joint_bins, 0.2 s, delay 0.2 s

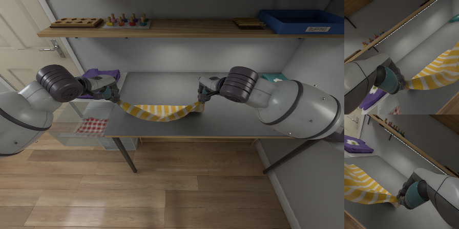R joints 69 54 -57 130 32 -76 58, 641 -142 1062, 21 4 -98, 96 17 22, 0, tips 19 50 153, 31 58 153, 4 59 154. L joints 44 59 -26 128 43 -69 35, 643 266 1061, 20 -5 -98, -95 22 -21, 0, tips 17 -51 153, 29 -57 153, 3 -61 154. Torso joints 521. Base. Head 0 49. Camera 164 0 1493, 66 0 -75, 0 -100 0

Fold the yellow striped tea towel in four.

130 136 134 132 138 135 121 0 128 128 128 128 128 128 128 128 128 128 135 135 130 140 134 122 0 128 128 128 128 128 128 128 128 128 128 128 128 128 128 128
